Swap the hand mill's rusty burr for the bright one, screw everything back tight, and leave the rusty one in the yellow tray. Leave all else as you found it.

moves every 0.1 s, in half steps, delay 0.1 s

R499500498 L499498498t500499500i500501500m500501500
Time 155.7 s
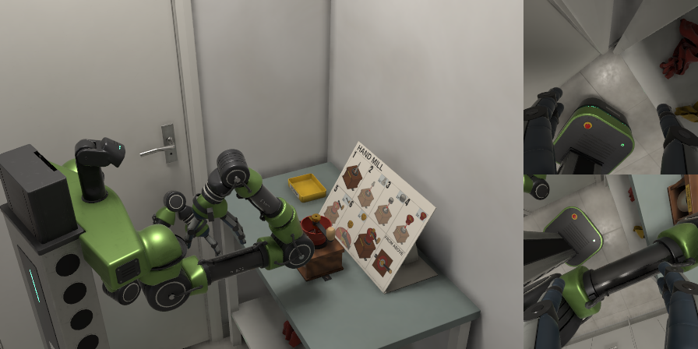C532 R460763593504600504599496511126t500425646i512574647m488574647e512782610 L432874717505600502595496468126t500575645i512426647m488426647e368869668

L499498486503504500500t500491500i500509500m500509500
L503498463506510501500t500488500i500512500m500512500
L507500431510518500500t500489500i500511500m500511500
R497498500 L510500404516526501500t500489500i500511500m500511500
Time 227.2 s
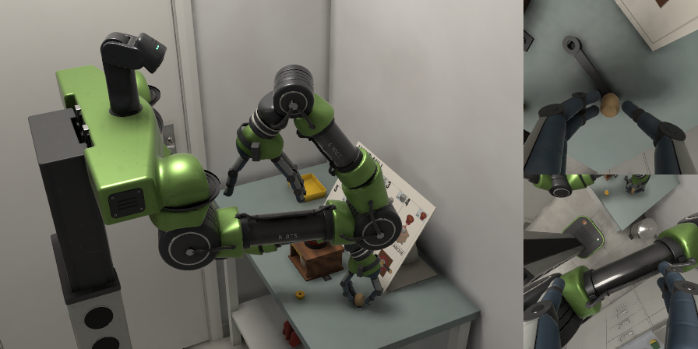C532 R496676521505600503598496482126t500425646i512574647m488574647e549695521 L560815593494600495589503455033t500526645i512476646m488475647e461770608

L494414505511512487500i500496500
L489416508515516484500t500504500i500495500m500496500
L485418513515518484500t500504500m500496500
L482422520517518483500t500505500i500495500m500495500
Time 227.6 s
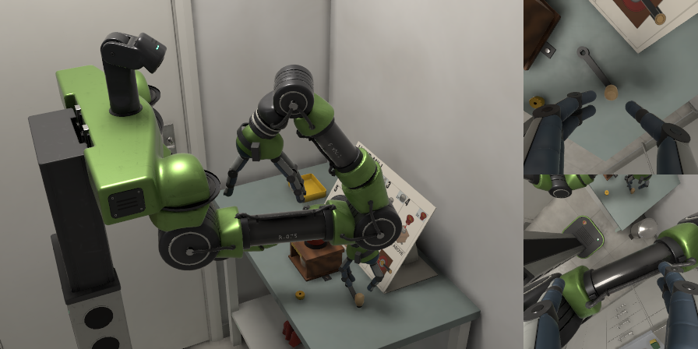C532 R496676521505600503598496482126t500425646i512574647m488574647e549695521 L559802594502600502586500449043t500531646i512470647m488471647e460771607

L480424524517518483500
L478426531516518481500t500505500i500495500m500495500
L474428536516518481500
L469434542516518481500t500505500i500495500m500494500
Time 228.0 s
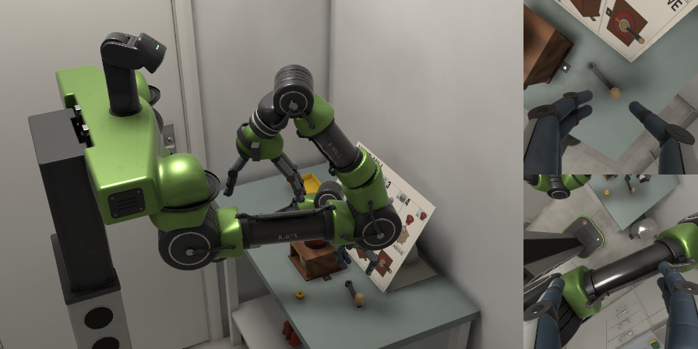C532 R496676521505600503598496482126t500425646i512574647m488574647e549695521 L556790599513599511580496440053t500536646i512466646m488466647e457773608

L467438546517518483500m500496500
L465444550517518483500t500505500i500494500m500494500
L463448554517518483500i500496500m500496500
L461452558517518483500t500506500i500494500m500495500
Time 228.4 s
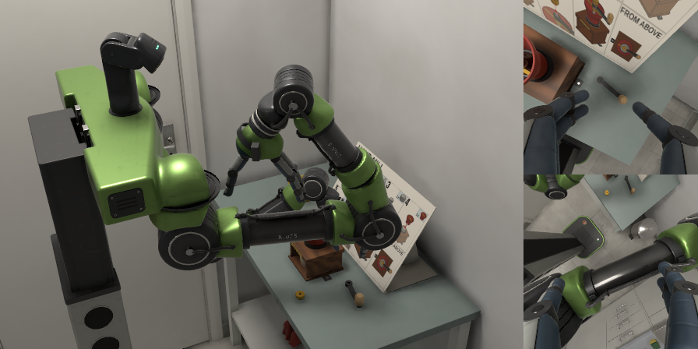C532 R496676521505600503598496482126t500425646i512574647m488574647e549695521 L551780607524595518573494432064t500541646i512460647m488460647e452775609

L460458561517518483500t500504500i500496500
L457462563517518483500t500506500i500494500m500495500
L457470563517518483500t500504500i500496500m500496500
L455474567516518481500t500505500i500494500m500494500
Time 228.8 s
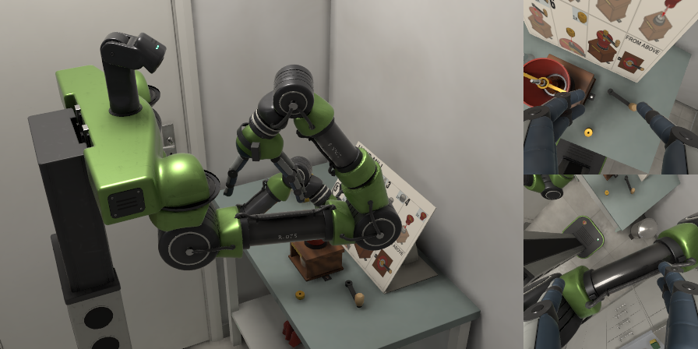C532 R496676521505600503598496482126t500425646i512574647m488574647e549695521 L545774616536590523565494424075t500547646i512454647m488455647e446778612

L455482567516518481500i500496500
L454488570516518481500t500505500i500495500m500494500
L454496570517518483500t500504500i500496500
L454506570517516483500t500505500i500495500m500495500
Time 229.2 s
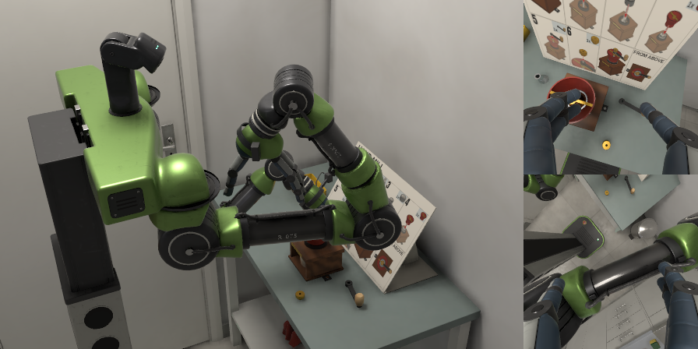C532 R496676521505600503598496482126t500425646i512574647m488574647e549695521 L538771628547584527556495417086t500552646i512449647m488449647e436780614

L456518566517516483500t500504500i500496500m500496500
L459534559516518481500t500505500i500495500m500495500
L465548550516518481500t500504500i500496500m500496500
L473566537515516484500t500504500i500496500m500496500
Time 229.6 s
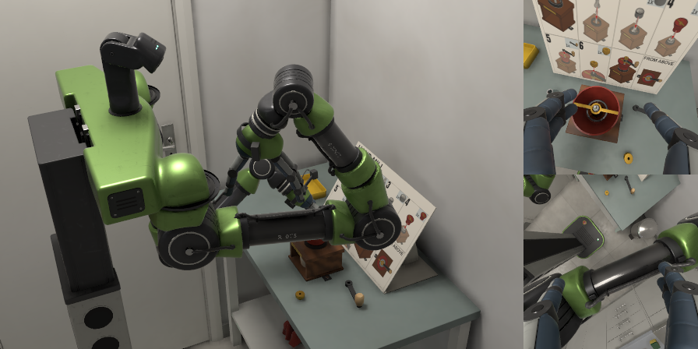C532 R496676521505600503598496482126t500425646i512574647m488574647e549695521 L532777638560575529546498411098t500558646i512443647m488443647e424782613

L482578523512512486500
L491578511
L495570504
L498546501
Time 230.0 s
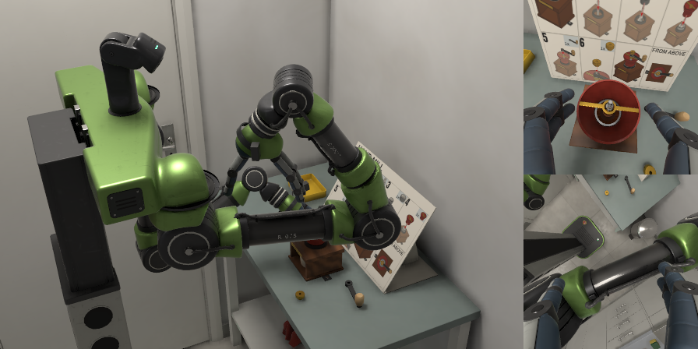C532 R496676521505600503598496482126t500425646i512574647m488574647e549695521 L531788641564571529542499409101t500560646i512442647m488441647e414783610

L497524500
hold
hold
hold
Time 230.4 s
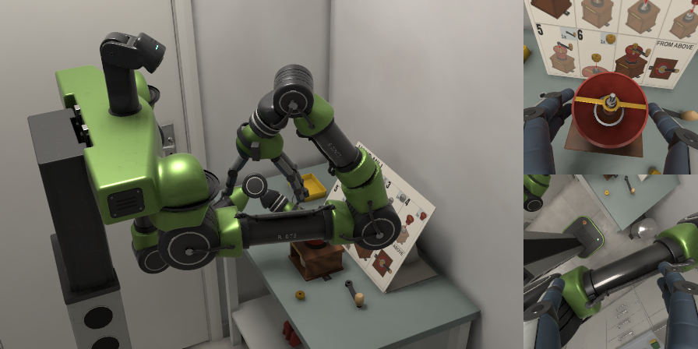C532 R496676521505600503598496482126t500425646i512574647m488574647e549695521 L530791641564571530542500409101t500560646i512442647m488441647e413783609

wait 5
L500498500t500497500i500504500m500503500
Lt500496500m500504500
Lt500496500i500504500m500504500
Lt500496500i500504500m500504500
Lt500496500i500505500m500504500
Lt500496500m500504500
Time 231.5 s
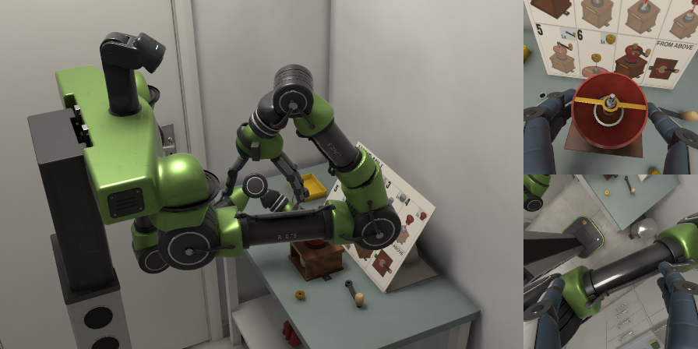C532 R496676521505600503598496482126t500425646i512574647m488574647e549695521 L531791641564571530542500409088t500553646i512448647m488448647e413783609

Lt500496500i500499500m500504500
Lt500501500m500504500
Lt500501500m500504500
Lm500504500
Lm500505500
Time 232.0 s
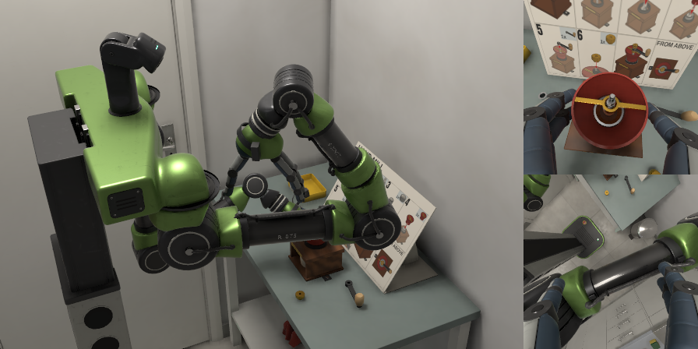C532 R496676521505600503598496482126t500425646i512574647m488574647e549695521 L531791641564571530542500409086t500553646i512446647m488454647e413783609

Lm500505500
Lm500505500
Lt500498500i500502500m500501500
Lt500494500i500505500m500503500
hold
Lt500494500i500505500m500505499
Lt500494500m500506499
Li500505500
Lm500506500
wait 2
L499478498
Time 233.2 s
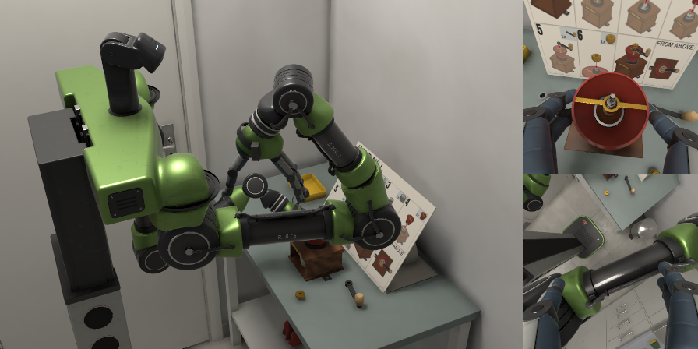C532 R496676521505600503598496482126t500425646i512574647m488574647e549695521 L531791641564571530542500409082t500551645i512448646m488456646e413783609

L499454498
L499418498
L498392497
L498374494502502499500
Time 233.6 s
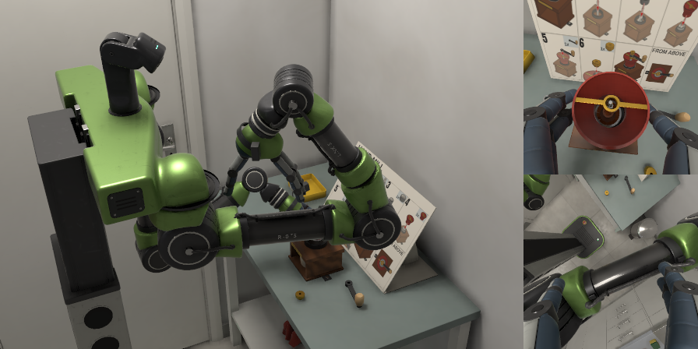C532 R496676521505600503598496482126t500425646i512574647m488574647e549695521 L531778640564571529542499409081t500551645i512448646m488457647e417783611

L498370484502506499500
L502388452500510500500
L506418416500514500500
L508464385500518500500
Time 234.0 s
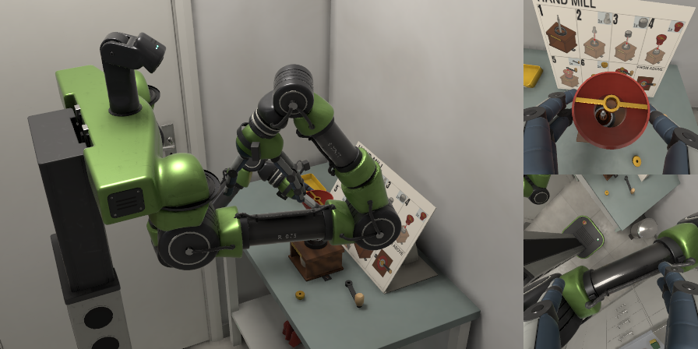C532 R496676521505600503598496482126t500425646i512574647m488574647e549695521 L531763634566570527538500408081t500550645i512448646m488457647e428782615

L511506371500520500500
L509546373500520500500
L509574380500520500500
L507596394500520500500
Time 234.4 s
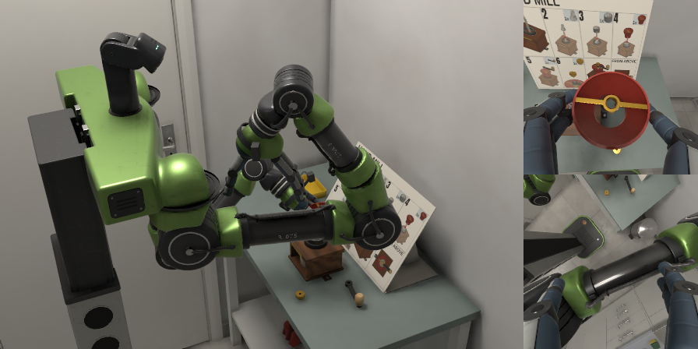C532 R496676521505600503598496482126t500425646i512574647m488574647e549695521 L534767614568571520528500404081t500550645i512448646m488457647e425782611

L506612406500520500500
L505624422497520500500
L505632435497522500500
L502640452499522498500
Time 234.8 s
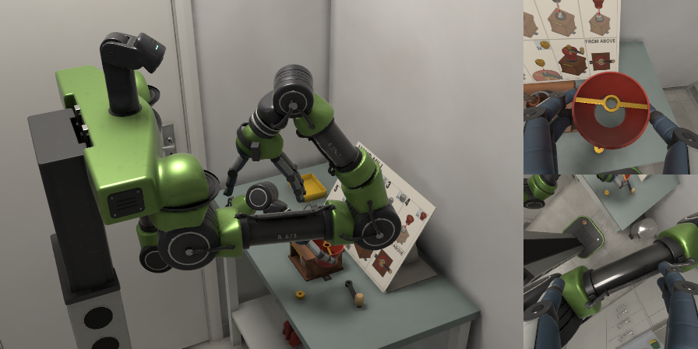C532 R496676521505600503598496482126t500425646i512574647m488574647e549695521 L536788599570571511516500401081t500550645i512448646m488457647e415783610

L500642466500520500500
L499632478500518500500
L498614487500514500500
L498588494499510498500
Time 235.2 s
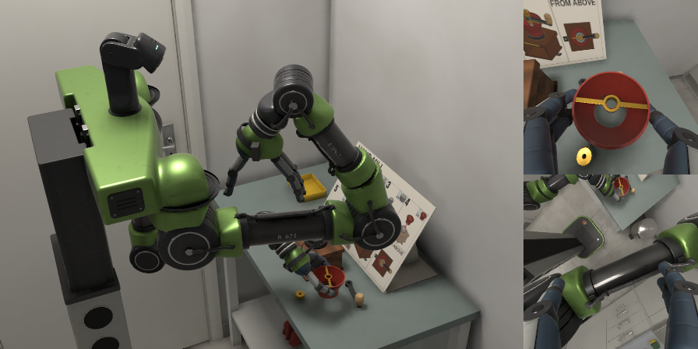C532 R496676521505600503598496482126t500425646i512574647m488574647e549695521 L536807595570571505507500400081t500550645i512448646m488457647e410783610

L496564498
L496536501
hold
L498504501
